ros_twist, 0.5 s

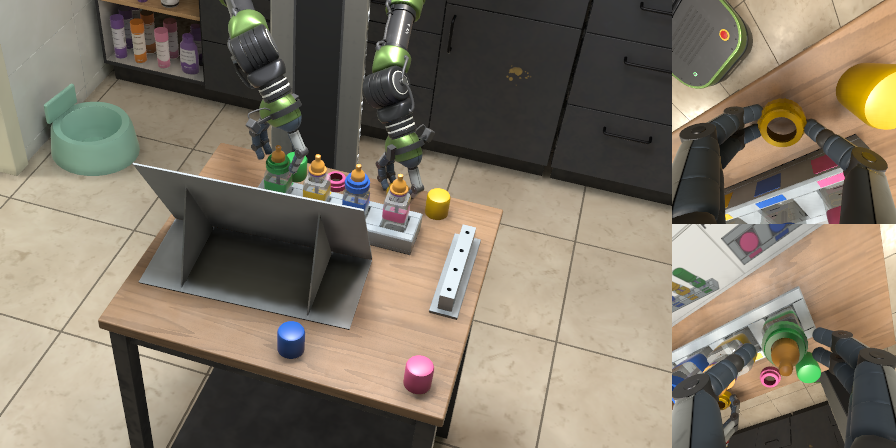R 528 -20 132, 2 -3 -100, -55 -84 1, 60, tips 0 -39 145, 12 38 147, -12 38 147. L 468 233 27, 0 0 -100, 74 67 0, 41, tips 0 29 144, 12 -30 146, -12 -30 146. Base. Camera 1981 179 1299, -74 -4 -68, -9 99 4

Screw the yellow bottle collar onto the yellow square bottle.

right_twist: {linear: {x: -0.006, y: -0.129, z: 0.117}, angular: {x: 0.03, y: 0.01, z: -0.25}}
right_gripper: {position: 0.060}
right_thumb: {thumb_x: 0.000, thumb_y: 0.000, thumb_z: 0.000}
right_index: {index_x: 0.000, index_y: 0.000, index_z: 0.000}
right_middle: {middle_x: 0.000, middle_y: 0.000, middle_z: 0.000}
left_twist: {linear: {x: 0.015, y: -0.006, z: 0.100}, angular: {x: -0.07, y: -0.19, z: 1.09}}
left_gripper: {position: 0.027}
left_thumb: {thumb_x: 0.000, thumb_y: 0.000, thumb_z: 0.000}
left_index: {index_x: 0.000, index_y: 0.000, index_z: 0.000}
left_middle: {middle_x: 0.000, middle_y: 0.002, middle_z: 0.000}
cmd_vel: {linear: {x: 0.000, y: 0.000}, angular: {z: 0.000}}
